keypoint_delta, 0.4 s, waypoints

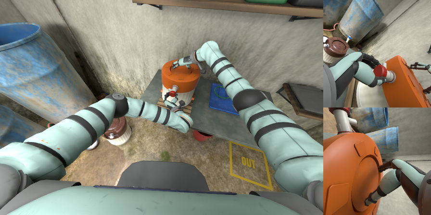R 123 393 600, 2 84 54, -99 -5 11, 81, tips 4 -9 103, 15 90 104, 5 87 106. L 63 451 433, 33 0 94, 89 -33 -31, 29, tips 13 -18 104, 21 -60 105, 4 -60 105. Base. Camera 1495, 0 80 60, 100 0 0

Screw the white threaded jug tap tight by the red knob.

R500513503498500498506503497t509501501i505497502m500500500 L500502502487506505513496496t501484495i499507498m500507497 B500500500
